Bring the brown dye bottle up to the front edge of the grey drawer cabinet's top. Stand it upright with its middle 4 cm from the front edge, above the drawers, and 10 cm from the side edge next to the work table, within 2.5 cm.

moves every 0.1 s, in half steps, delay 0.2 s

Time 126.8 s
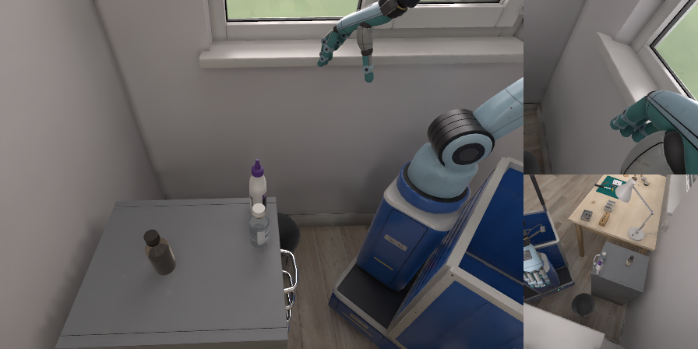C546 R557588432500600500427500569114t518487647i525624648m505625649r485625645l467623622e689520403

hold
R485502485500496500500t500503501i500496501m500496500r500496500l500497501
R460506462500492500500t500507501i500493501m500493500r500493500l500495503
R433510437500484500500t500510501i500491500m500490500r500490500l500493504
R412512420500478500500t500511500i500491500m500490500r500490500
R403514411500474500500t500510500i500490500m500489500r500490500l501494503
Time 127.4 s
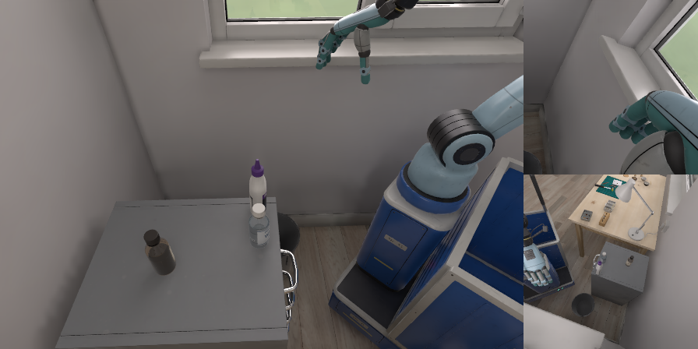C546 R553588429500600500426500567108t518493648i525618650m505619649r485619645l466619624e688519405

R397516407498470500500t500510500i500490500m500489500r500490500l500494502
R397516405498470500500t500501500i500500499m500499500r500494500l500494502
R397516403498468502500t500510500i500496500m500498500r500495500l500494502
R397516403498468502500t500500499i500498500m500498500r500499500l500496501
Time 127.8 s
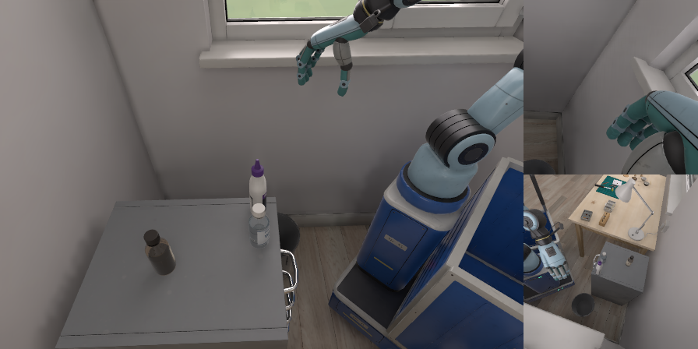C546 R537590415501600501417500555082t518506648i525605649m505605649r485606645l467610628e674514412

R397516403498468502500t500503500i500495500m500495500r500498500
R395516405498470502500t500505500i500496500m500498500
R395516405498470500500t501519499i500490500m500495499
R395516405498470500500t500502500i500498500m500499500r500499500
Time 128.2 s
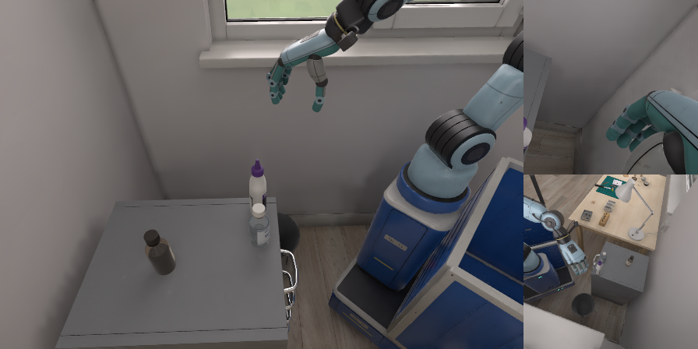C546 R521593399501600501408500540077t518508648i525603649m505603649r485604645l467605630e656510412

R395516405498468502500t500494500i500502500
R397514405498468502500i500505500
R397514405498468502500
R397514405498470502500
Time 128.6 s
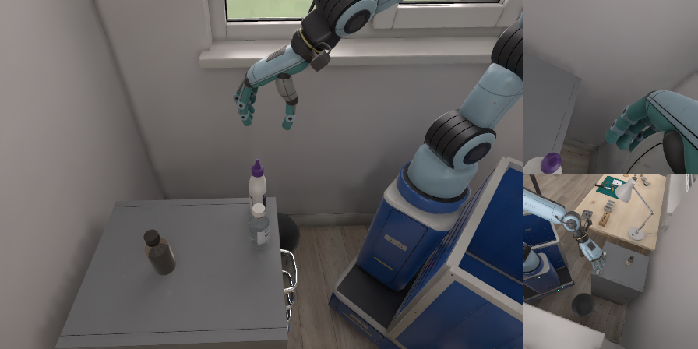C546 R504595383501600501403501523070t518512648i525600649m505602649r485602645l467605630e637509409

R395516405498470502500
R395516405498470502500
R395514405498470502500
R395516405498470502500
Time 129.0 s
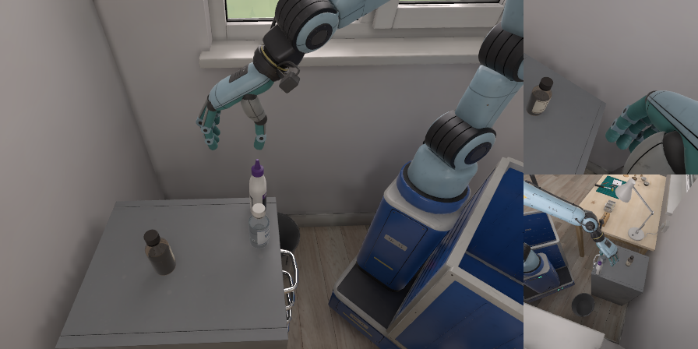C546 R487598367501600501400501506074t518510648i525601649m505602649r485602645l467605630e619510403

R395518405498470502500
R395524407498468500500
R397528407498468500500
R399538411498468502500
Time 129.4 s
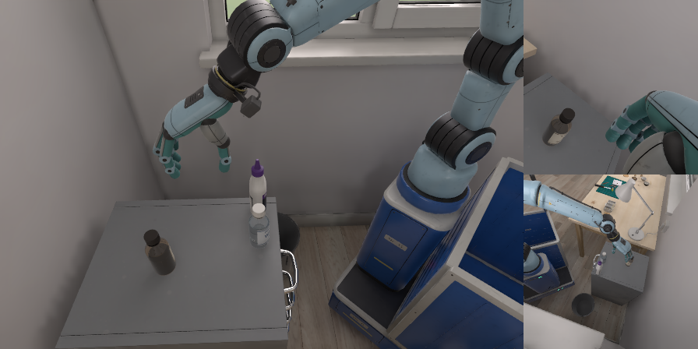C546 R470601352501600501401501489074t518510648i525601649m505602649r485602645l467605630e601515396

R406552415498470502500
R420562432498472502500
R444568453498478502500
R467556474498484502500
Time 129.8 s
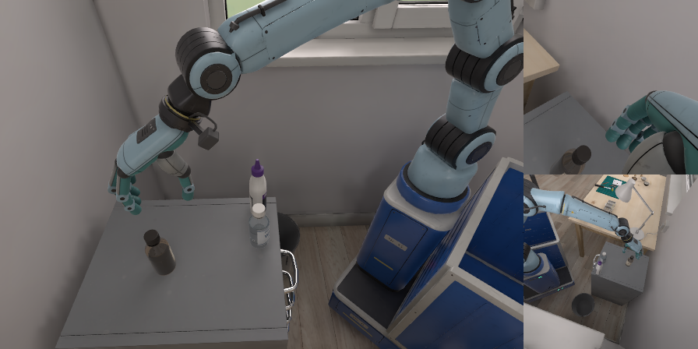C546 R454607337501600501404501471074t518510648i525601649m505602649r485602645l467605630e582523388

hold
hold
hold
hold
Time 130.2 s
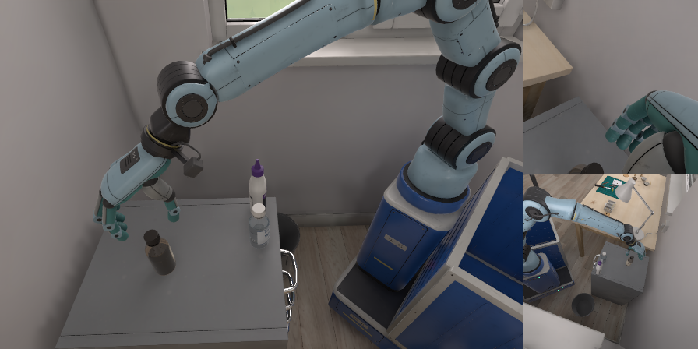C546 R448616332500600501407501463074t518510648i525601649m505602649r485602645l467605630e573529384

hold
R500522498t500503500i500498500m500498500r500498500l500497500
R498546496t500505500i500495500m500495500r500495500l500494500
R498578496t500505500i500495500m500495500r500495500l500494500
R498594496t500504500i500495500m500495500r500495500
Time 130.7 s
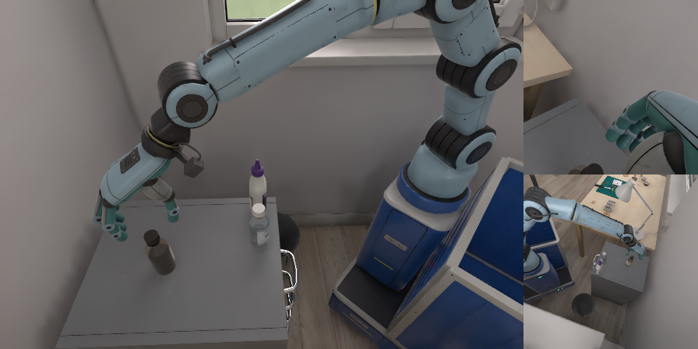C546 R448616332500600500407500463073t518510648i525601649m505602649r485602645l467604630e573529384

R500598498t500505500i500498500m500499500
R500590500t499500500m500499500r500499500
R500570500t500502500i500498500m500499500r500499500
R500554500t500499500i500499500
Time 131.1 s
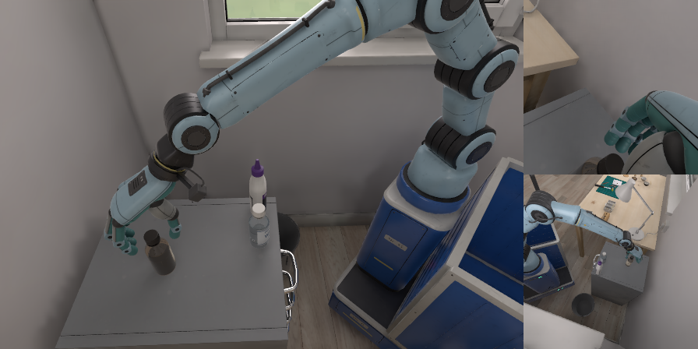C546 R448630331500600501407500463061t518516648i525595649m505596649r485596645l467598630e569533383

R502532500
hold
R502506500
Rt500502500i500498500m500498500r500498500l500497500
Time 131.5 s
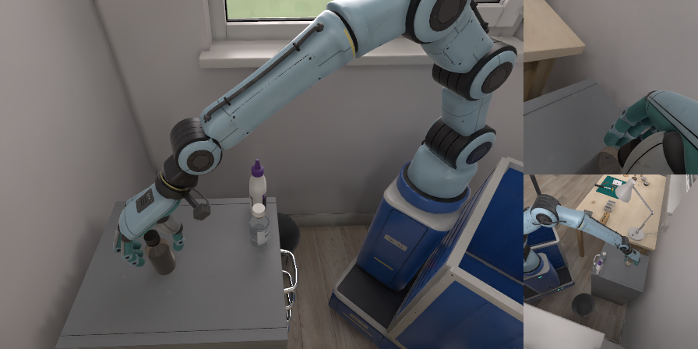C546 R448640331500600500407500463060t518517648i525594649m505595649r485595645l467598630e566536382

R500500500t500505500i500495500m500495500r500495500l500494500
Rm500495500r500495500l500494500
Rt500504500i500495500m500495500r500495500l500494500
Rt500504500i500495500m500495500r500495500l500494500
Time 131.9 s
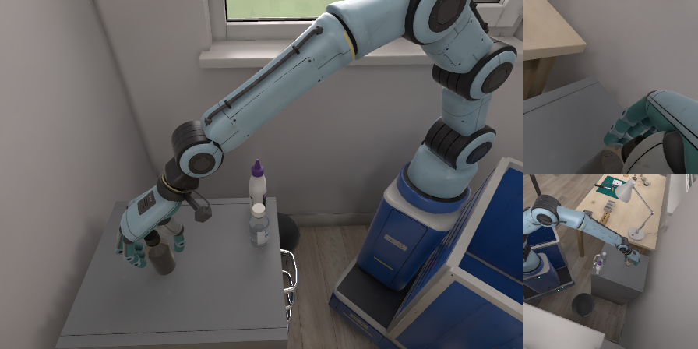C546 R448641331500600500407500463056t518518648i525592649m505593649r485593645l467595630e566536382

Rt500504500i500495500m500495500r500495500l500494500
Rt500504500i500495500m500495500r500495500l500494500
Rt500504500i500499500m500495500r500495500l500494500
Rt500501500i500499500m500499500r500495500l500496500
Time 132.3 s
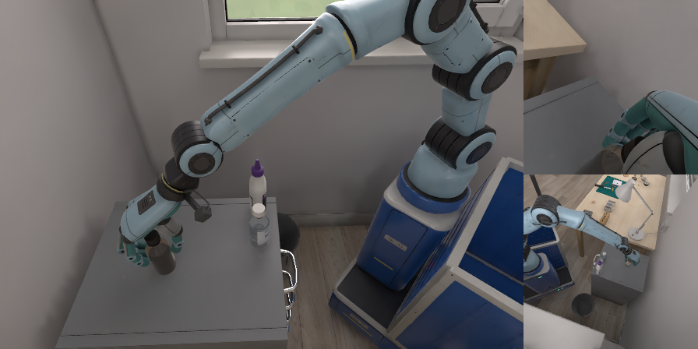C546 R448641331500600500407500463045t518523648i525586649m505586649r485586645l467587630e566536382

Rt500509498i500495499m500499499r500496500
Rt501517496i500491498m500497498
Rt501522495i500488497m500494498
R500496500
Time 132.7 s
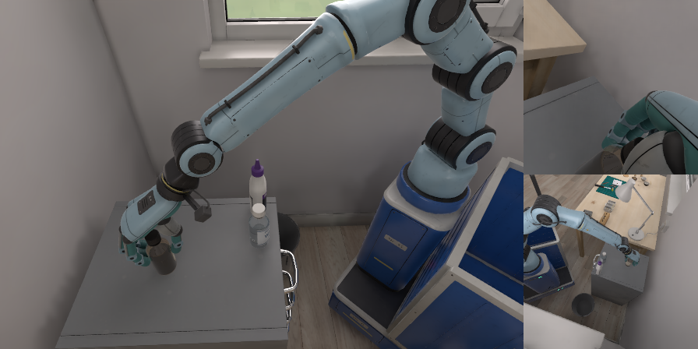C546 R448641331500600500407500463042t518524648i525585649m505585649r485580645l467581630e566536382

R500482500t501520495i499487497m500492498r500499500l501499500
R500464500
R500446500
R500440500
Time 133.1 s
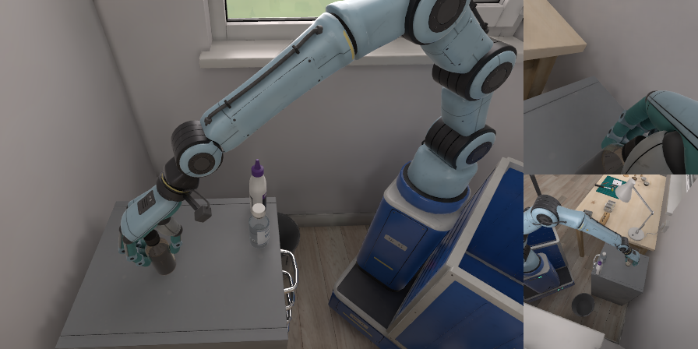C546 R448641331500600500407500463040t518527648i525584649m505585649r485579645l467581630e566536382

R500454500
R500472500
hold
hold
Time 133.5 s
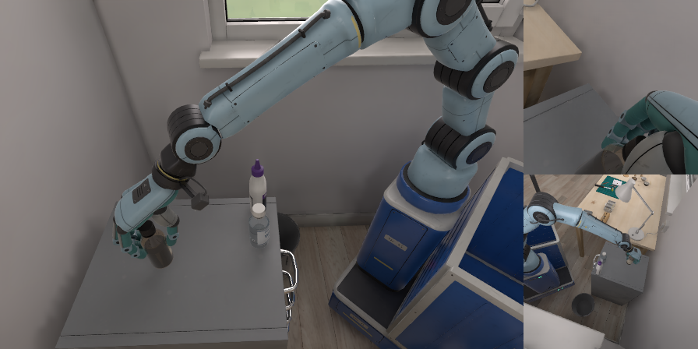C546 R448632331500600500407500463039t518527647i525584649m504584649r485578645l468580630e569534383

hold
hold
R528498493
R555496487
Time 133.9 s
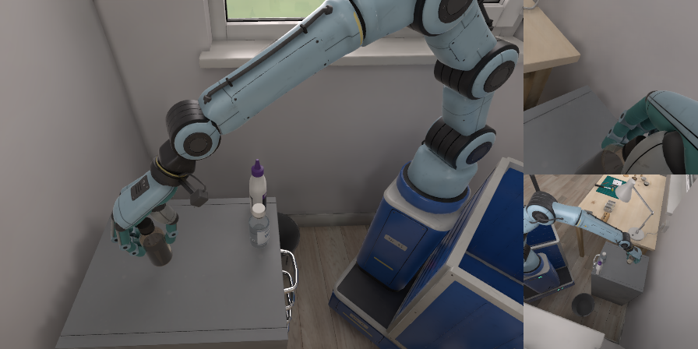C546 R448631331500600500407500463039t518527647i525584649m504584649r485578645l468580630e569533383

R591496477
R609496475500498500500
R623498472
R627496470
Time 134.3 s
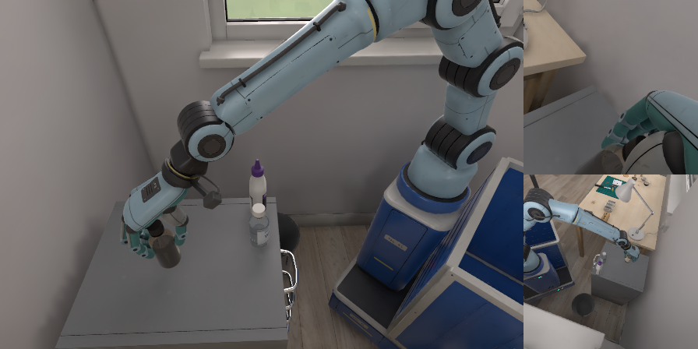C546 R455631329500600500407500463039t518528647i525584649m504585649r485578645l468580630e574530383

R629496470500498498500
R629498470
R625500470
R619506472500498498500
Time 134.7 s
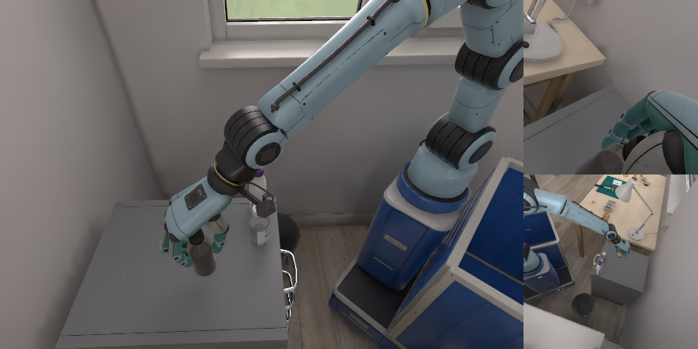C546 R475630325499600500408500462039t518528647i525584649m504584649r485578645l468580630e588523384

R603518475
R587534480
R561544485500498498500
R540548492
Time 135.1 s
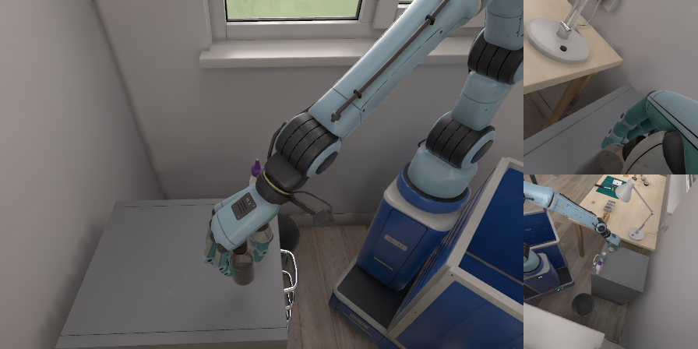C546 R495631320500600500408500461039t518528647i525584649m504584649r485578645l468580630e601519386

R520542495
R510532498500498500500
hold
hold
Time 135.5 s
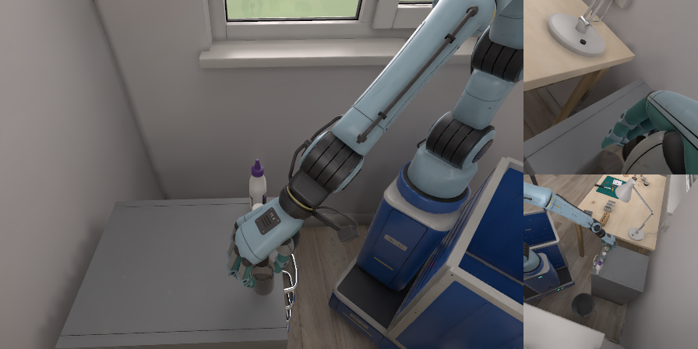C546 R503639318500600500408500460039t518528647i525584649m504585649r485578645l468580630e603520385

R500502500
hold
hold
hold
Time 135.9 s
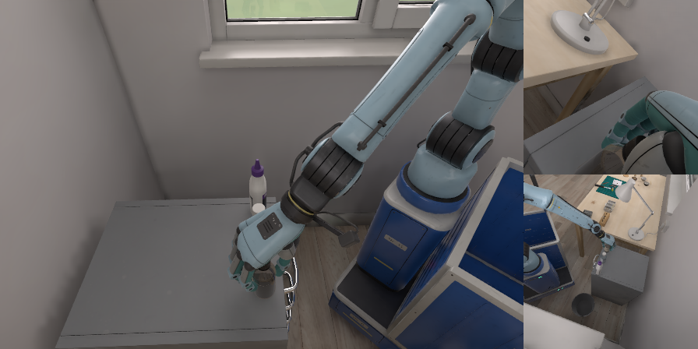C546 R504641318500600500409500459039t518528647i525584649m504584649r485578645l468580630e603521385

Rt501514497i499490498m501494498
Rt500505499i500497499m500498499
Rt500499500i500501500m500501500
Rr500501500l500501500
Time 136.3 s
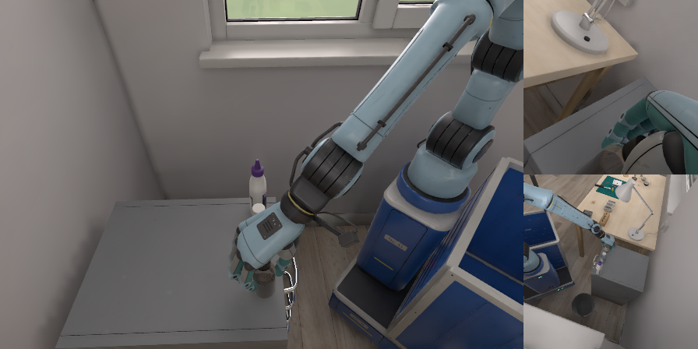C546 R504641318500600500409500459039t518527647i525584649m504584649r485578645l468580630e603521385

Ri500501500m500501500r500502500l500502500
Rt500500499i500501500m500501500
Rt500498500i500503500m500503500r500504500l500504500
Rt500493500i500507500m500507500r500509500l500509500
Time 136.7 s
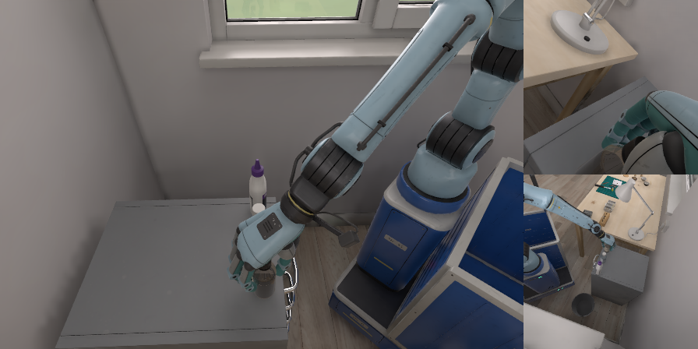C546 R504641318500600500409500459043t518525648i525586649m504586649r485579645l468581630e603521385

Rm501506500r500511500l500512500
Rt500496501r500509500l500510500
Ri500501500r500505500
hold
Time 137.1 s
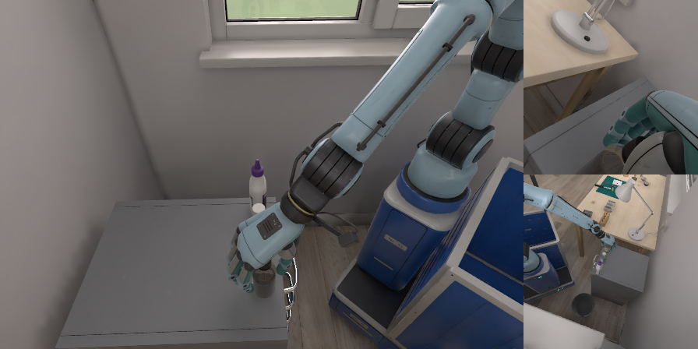C546 R504641318500600500409500459054t518520647i525592649m504592649r485588645l467591630e603521385

R500496500t500499500i500501500m500501500r500502500l500501500
R500482500t500496500i500504500m500504500r500505500l500505500
R500460500t500492500i500508500m500507500r500508500
R500430500t500490500i500510500m500510500r500510500l500508500
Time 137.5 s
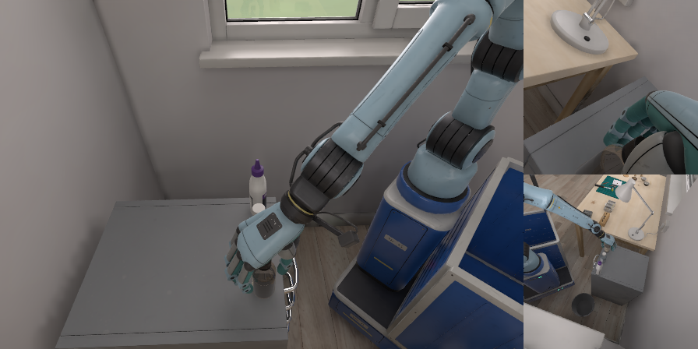C546 R503641318500600500409500459058t518518648i525593649m505594649r485594645l467596630e603521385

R500406500t500490500i500510500m500510500r500510500l501507500
R502390502
R504382502l500503499
R516382507l499503499
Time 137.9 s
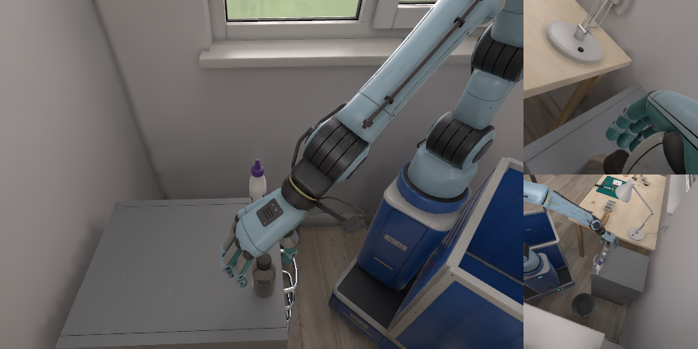C546 R503630318500600500409500460081t518507648i525605649m505605649r485606645l468606630e606518387

R533388512
R547406520
R553430523
R539458518
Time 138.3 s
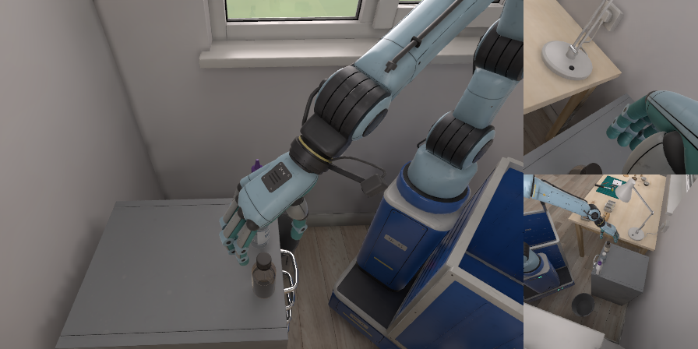C546 R507611319500600500409500460084t518505648i525607649m505607649r485607645l467610629e614513393

hold
R508496504
hold
hold
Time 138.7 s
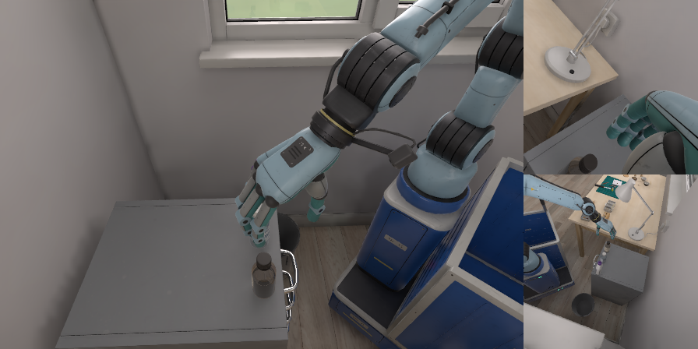C546 R512604322500600500409500460084t518505648i525607649m505607649r485607645l467610629e622511398

hold
hold
hold
hold
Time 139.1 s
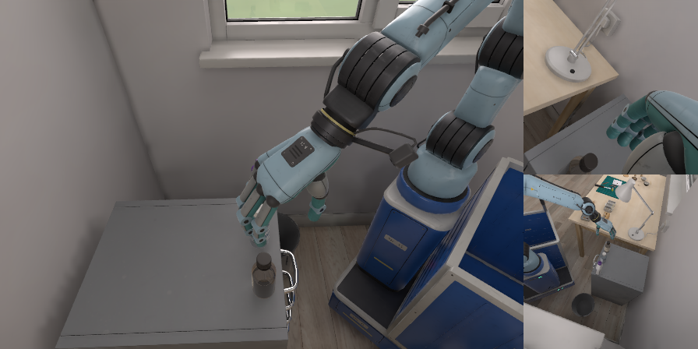C546 R513604322500600500409500460084t518505648i525607649m505607649r485607645l467610629e622511398

hold
hold
hold
hold
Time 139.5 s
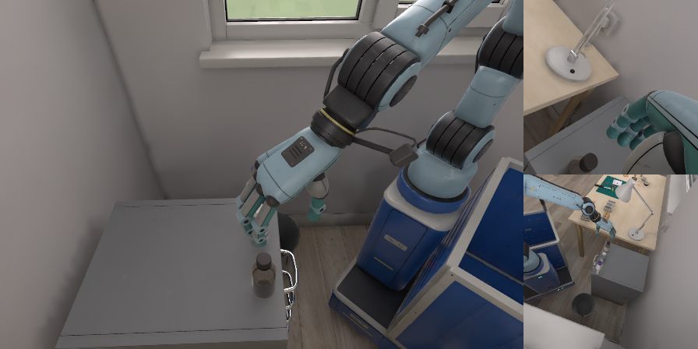C546 R513604322500600500409500460084t518505648i525607649m505607649r485607645l467610629e622511398

done
